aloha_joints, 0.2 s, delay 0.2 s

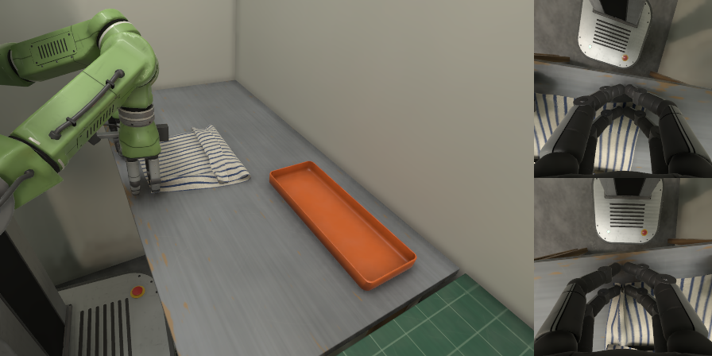R joints -45 -39 47 101 124 147 74, 238 -19 15, -8 -1 -100, -5 100 0, 2, tips 18 -10 146, 18 8 147, -18 8 145, -18 -10 145. L joints -21 -43 26 127 122 150 66, 217 132 17, -8 -2 -100, -27 96 0, 0, tips 18 9 147, 18 -5 147, -18 -6 146, -18 7 147. Torso joints 707. Base. Camera 256 -576 448, 34 71 -61, 92 -37 7
[-0.363, -0.755, 0.454, 2.209, 2.123, 2.610, 1.152, 0.00, 0.018, 0.009, 0.147, 0.018, -0.005, 0.147, -0.018, -0.006, 0.146, -0.018, 0.007, 0.147, -0.790, -0.684, 0.826, 1.755, 2.165, 2.561, 1.297, 0.01, 0.018, -0.010, 0.146, 0.018, 0.008, 0.147, -0.018, 0.008, 0.145, -0.018, -0.010, 0.145, 0.707, 0.000, 0.000, 0.000]

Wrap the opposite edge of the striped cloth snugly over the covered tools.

[-0.374, -0.749, 0.455, 2.201, 2.122, 2.617, 1.159, 0.00, 0.018, 0.002, 0.146, 0.018, 0.000, 0.146, -0.018, -0.001, 0.146, -0.018, 0.002, 0.147, -0.794, -0.674, 0.818, 1.747, 2.171, 2.560, 1.302, 0.00, 0.018, -0.002, 0.147, 0.018, 0.000, 0.147, -0.018, 0.013, 0.146, -0.018, -0.015, 0.147, 0.707, 0.000, 0.000, 0.000]
